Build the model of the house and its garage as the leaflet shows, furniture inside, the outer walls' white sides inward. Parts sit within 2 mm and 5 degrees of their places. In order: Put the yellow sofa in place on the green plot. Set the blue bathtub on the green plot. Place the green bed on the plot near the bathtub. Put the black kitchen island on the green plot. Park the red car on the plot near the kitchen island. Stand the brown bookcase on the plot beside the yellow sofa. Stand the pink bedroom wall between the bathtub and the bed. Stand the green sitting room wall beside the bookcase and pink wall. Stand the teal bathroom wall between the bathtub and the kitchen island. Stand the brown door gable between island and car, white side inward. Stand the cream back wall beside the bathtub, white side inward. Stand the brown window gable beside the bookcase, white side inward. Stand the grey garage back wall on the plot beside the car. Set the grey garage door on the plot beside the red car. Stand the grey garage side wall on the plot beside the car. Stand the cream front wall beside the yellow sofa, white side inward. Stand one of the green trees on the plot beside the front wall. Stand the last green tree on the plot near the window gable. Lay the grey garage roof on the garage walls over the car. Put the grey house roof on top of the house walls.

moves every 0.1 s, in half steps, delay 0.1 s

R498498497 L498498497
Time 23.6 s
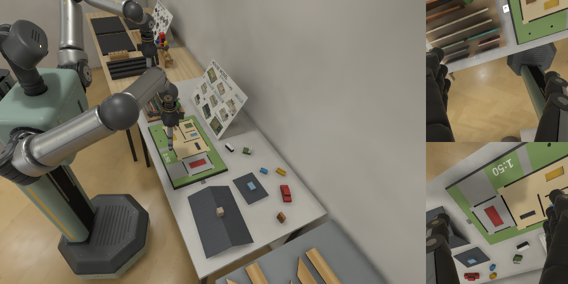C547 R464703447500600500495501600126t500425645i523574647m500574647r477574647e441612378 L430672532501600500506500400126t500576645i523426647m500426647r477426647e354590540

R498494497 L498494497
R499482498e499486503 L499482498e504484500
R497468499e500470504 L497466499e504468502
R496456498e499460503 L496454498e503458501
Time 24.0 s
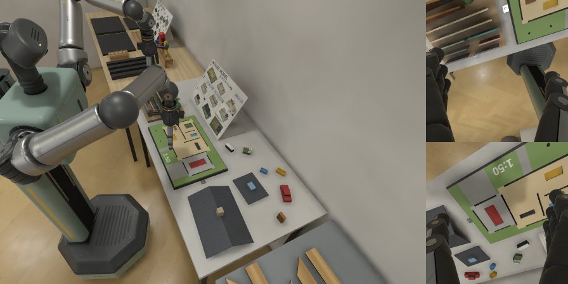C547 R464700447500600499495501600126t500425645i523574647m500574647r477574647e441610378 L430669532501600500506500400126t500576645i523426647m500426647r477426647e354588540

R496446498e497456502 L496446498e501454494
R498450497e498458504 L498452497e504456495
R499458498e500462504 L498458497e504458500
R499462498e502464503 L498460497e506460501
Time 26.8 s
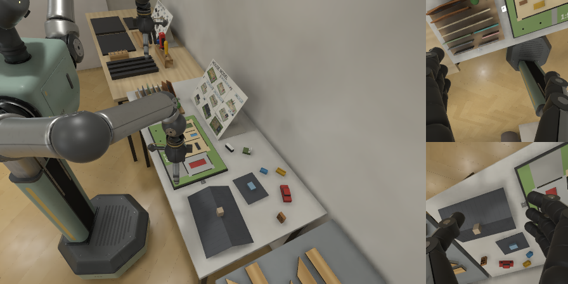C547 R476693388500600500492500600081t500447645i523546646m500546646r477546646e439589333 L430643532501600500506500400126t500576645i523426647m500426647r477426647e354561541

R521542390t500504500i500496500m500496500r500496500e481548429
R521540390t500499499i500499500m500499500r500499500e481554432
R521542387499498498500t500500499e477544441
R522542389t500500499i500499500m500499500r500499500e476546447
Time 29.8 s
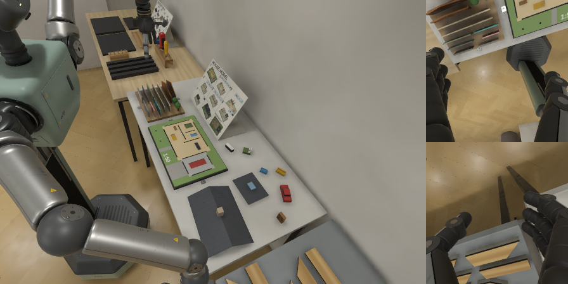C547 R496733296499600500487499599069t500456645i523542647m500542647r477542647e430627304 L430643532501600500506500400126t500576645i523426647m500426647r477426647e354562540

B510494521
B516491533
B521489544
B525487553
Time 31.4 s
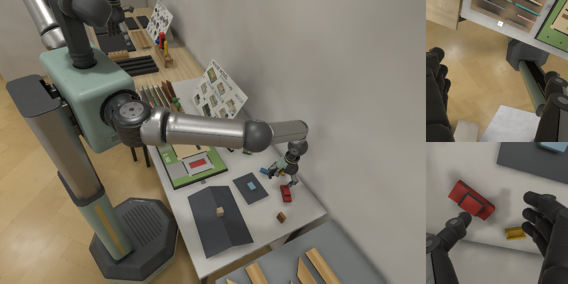C547 R593733416499600500426499568069t500456645i523542647m500542647r477542647e535627377 L391643554500600500569500427126t500576645i523426647m500426647r477426647e327562512

B514493530
B509495518
B503498507
hold
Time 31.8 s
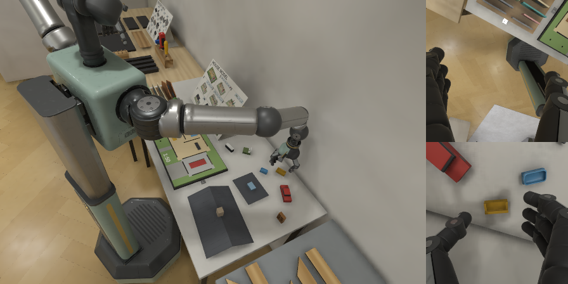C547 R598733433499600500421500562069t500456645i523542647m500542647r477542647e545627392 L386643554500600500574500433126t500576645i523426647m500426647r477426647e325562507

hold
hold
hold
hold
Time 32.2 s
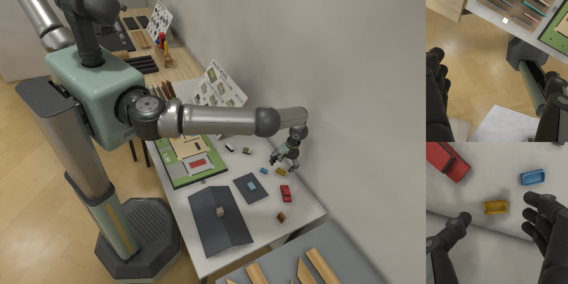C547 R598733433499600500421500562069t500456645i523542647m500542647r477542647e545627392 L385643554500600501574500433126t500576645i523426647m500426647r477426647e325562507

hold
hold
hold
R501492502502500499500
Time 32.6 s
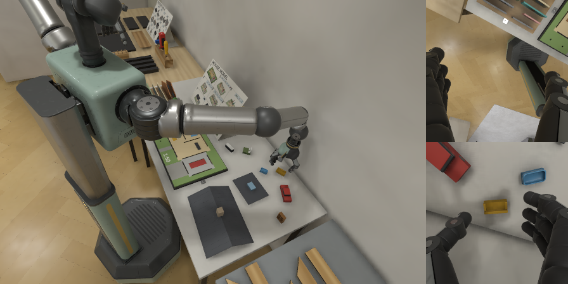C547 R598733433499600500421499562069t500456645i523542647m500542647r477542647e545627392 L385643554500600501574500433126t500576645i523426647m500426647r477426647e326562507

R506490506502500496500
R512514511506498494500e500520504
R514540515507498493500e499538510
R511548510506500494500
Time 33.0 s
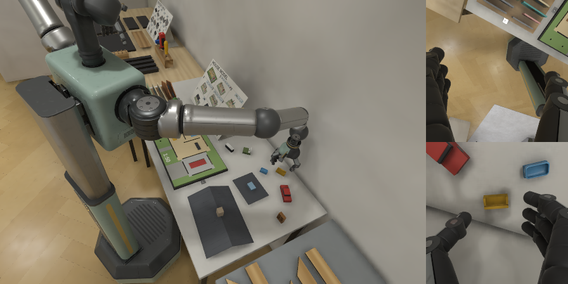C547 R600734435502600502421500561069t500456645i523542647m500542647r477542647e545628392 L385643554500600501574500433126t500576645i523426647m500426647r477426647e326562507

R506538506
R501522502
R498508501
hold
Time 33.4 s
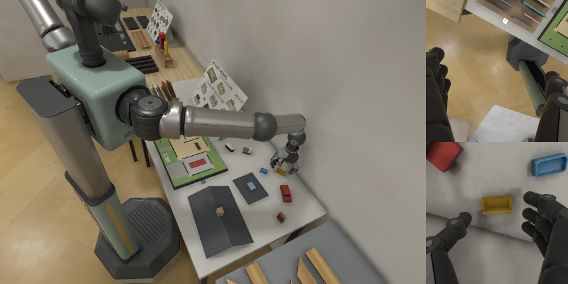C547 R602743436504600505421500561069t500456645i523542647m500542647r477542647e545634395 L385643554500600501574500433126t500576645i523426647m500426647r477426647e326562507

hold
hold
R499506498502500499500t500502500i500498500m500498500r500498500
R499516498t500506501i500495500m500495500r500495500
R498524497t500509500i500492500m500492500r500492500
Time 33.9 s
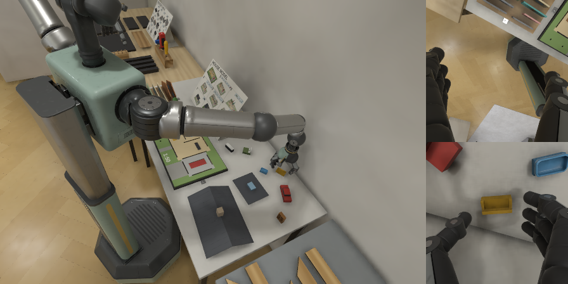C547 R602743436504600505421500561068t500456645i523542647m500542647r477542647e545635395 L385643554500600501574500433126t500576645i523426647m500426647r477426647e326562507

R499524498t500511500i500489500m500489500r500489500
R499518498t500512500i500488500m500488500r500488500
R497514499t500512500i500488500m500488500r500488500
R497506499t500502500i500499500m500498500r500499500
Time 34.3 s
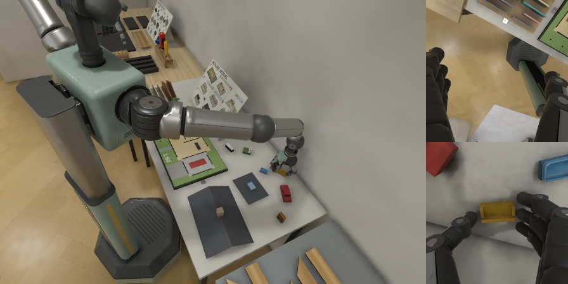C547 R602748436504600505421500561051t500465645i523533647m500533647r477533647e544638397 L385643554500600501574500433126t500576645i523426647m500426647r477426647e326562507

Rt500505498i500500499m500497499r500500499
Rt500510497i500499499m500494498r500499499
Rt500512497i500496499m500493498r500496499
Rt500512497i500494499m500490498r500494499
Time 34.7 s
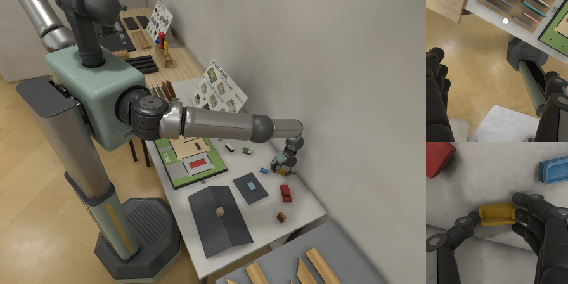C547 R602750436504600505421500561044t500469644i523528646m500531647r477528646e544639397 L385643554500600501574500433126t500576645i523426647m500426647r477426647e326562507

R497494499m500488498
R497478499i500496499m500486497r500496499
R496462498500498500500t500510498m500485497
R483456503500490500500i500498500r500498500
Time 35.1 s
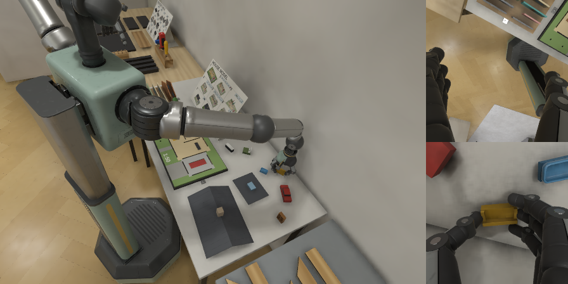C547 R602748436504600505421500561043t500472644i523522645m500533647r477522645e544638396 L385643554500600500574500433126t500576645i523426647m500426647r477426647e326562507

R464460511500482500500
R434470523500466500500
R409478531500452500500
R393482536501444502500
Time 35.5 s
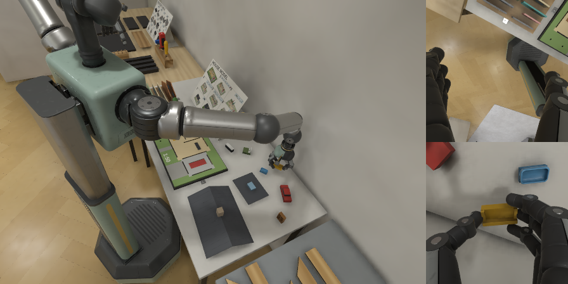C547 R597741438504600506415500552043t500472644i523520645m500533647r477520645e545631389 L385643554500600501574500433126t500576645i523426647m500426647r477426647e326562507

R388486540501442502500e503476489
R385490542501440502500
R387494538499440503500
R385496539499440503500
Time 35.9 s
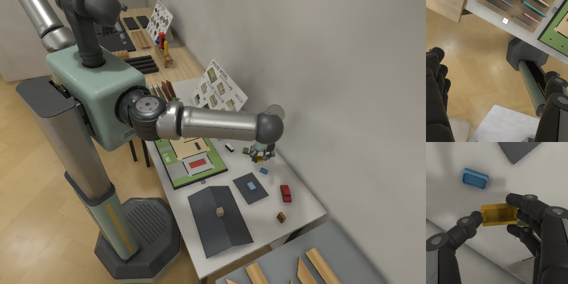C547 R570737448500600507400500506043t500472644i523520645m500533647r477520645e545626385 L385643554500600501574500433126t500576645i523426647m500426647r477426647e326562507

R385496539501440502500
R385496539501438502500t500511498i500499500m500484497r500499500e501490539
R387498538500440500500e500488552
R388500540500440500500e497492563
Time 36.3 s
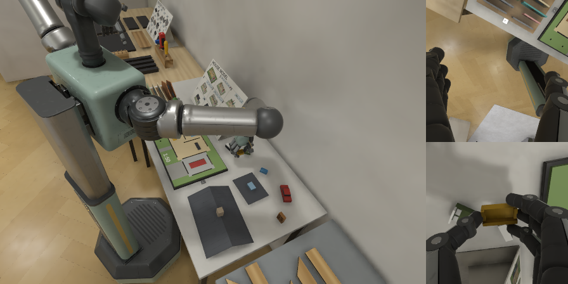C547 R545737456496600506408499460043t500472644i523520645m500533647r477520645e545624390 L385643554500600501574500433126t500576645i523426647m500426647r477426647e326562507

R385500539499440503500
R388500540499440503500
R387502538498440501500
R389502537500440500500
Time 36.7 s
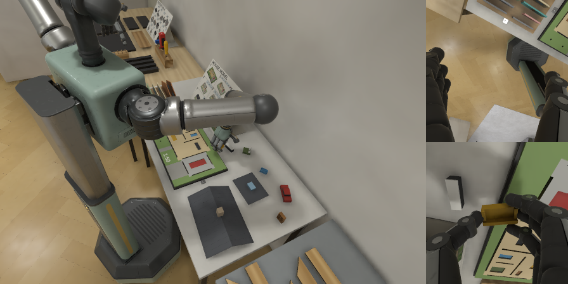C547 R520737465493600503436498423043t500473645i523519645m500533647r477519645e544623405 L385643554500600500574500433126t500576645i523426647m500426647r477426647e326562507

R387502538501440502500e470500595
R385504539501440502500e457500605
R391504538500442500500
R390504539500440500500
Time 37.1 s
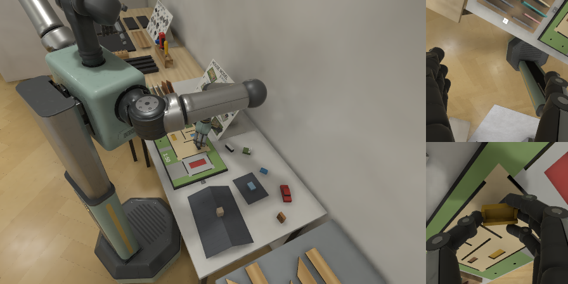C547 R495738474493600499477497403043t500473645i523519645m500533647r477519645e537623426 L385643554500600500574500433126t500576645i523426647m500426647r477426647e326562507

R390506539500440500500
R393510536500442500500
R401510534500446500500
R424510526500460500500
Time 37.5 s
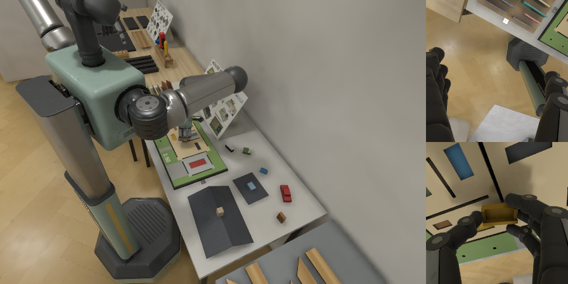C547 R474740482494600496517497402043t500473645i523519645m500533647r477519645e522626448 L385643554500600500574500433126t500576645i523426647m500426647r477426647e326562507

R450512515500474500500
R477510505501486502500
hold
R503500498
